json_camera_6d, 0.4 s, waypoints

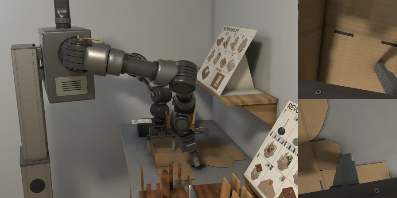R 210 283 1663, 33 90 28, 12 25 -96, 0. L 64 258 1902, 5 97 24, 99 -7 10, 110. Base. Camera 711, -3 -97 -23
{"right": {"position": [0.210, 0.283, 1.663], "rotation": [0.936, -0.350, 0.023, 0.118, 0.254, -0.960], "gripper": 0.000}, "left": {"position": [0.064, 0.258, 1.902], "rotation": [-0.117, -0.233, 0.965, 0.992, -0.075, 0.102], "gripper": 0.110}, "base": [0.000, 0.000, 0.000]}

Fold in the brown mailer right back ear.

{"right": {"position": [0.207, 0.256, 1.682], "rotation": [0.926, -0.378, -0.006, 0.139, 0.356, -0.924], "gripper": 0.000}, "left": {"position": [0.061, 0.269, 1.905], "rotation": [-0.113, -0.233, 0.966, 0.993, -0.039, 0.107], "gripper": 0.110}, "base": [0.000, 0.000, 0.000]}
